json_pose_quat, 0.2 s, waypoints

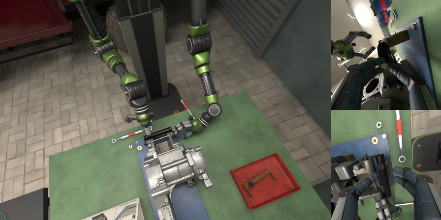R 472 -152 914, 14 0 -99, -99 9 -14, 32, tips 0 -25 145, 12 25 146, -12 24 146. L 528 -22 864, 0 -100 1, 48 -1 -88, 4, tips 0 10 143, 12 -11 145, -12 -11 145. Base. Camera 769 -126 1682, -43 10 -90, 33 94 -5
{"right": {"position": [0.472, -0.152, 0.914], "rotation": [0.053, -0.671, 0.738, -0.045], "gripper": 0.032, "thumb": [0.000, -0.025, 0.145], "index": [0.012, 0.025, 0.146], "middle": [-0.012, 0.024, 0.146]}, "left": {"position": [0.528, -0.022, 0.864], "rotation": [0.175, 0.174, 0.682, -0.688], "gripper": 0.004, "thumb": [0.000, 0.010, 0.143], "index": [0.012, -0.011, 0.145], "middle": [-0.012, -0.011, 0.145]}, "base": [0.000, 0.000, 0.000]}

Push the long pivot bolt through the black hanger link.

{"right": {"position": [0.464, -0.190, 0.912], "rotation": [0.000, -0.642, 0.767, 0.005], "gripper": 0.033, "thumb": [0.000, -0.026, 0.145], "index": [0.012, 0.024, 0.146], "middle": [-0.012, 0.025, 0.147]}, "left": {"position": [0.528, -0.023, 0.864], "rotation": [0.171, 0.173, 0.684, -0.688], "gripper": 0.000, "thumb": [0.000, 0.002, 0.140], "index": [0.012, -0.004, 0.143], "middle": [-0.012, -0.003, 0.143]}, "base": [0.000, 0.000, -0.001]}
